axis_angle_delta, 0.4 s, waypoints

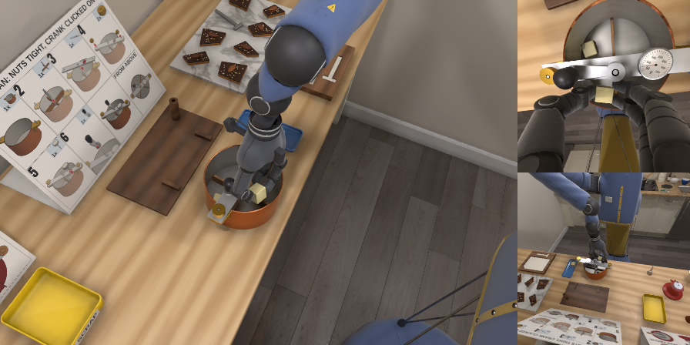R 664 21 104, -3 10 -99, -15 -98 -9, 25, tips 0 -23 176, 15 23 178, -15 24 178. Camera 467 454 901, 22 -50 -84, -86 -50 7

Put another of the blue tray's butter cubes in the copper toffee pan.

position: -0.1 0.0 -3.1; rotation: 0.51 -0.84 -0.16 0.1; gripper: 1.0; thumb: 0.0 0.7 -0.2; index: 0.0 -0.5 -0.1; middle: 0.0 -0.5 -0.1
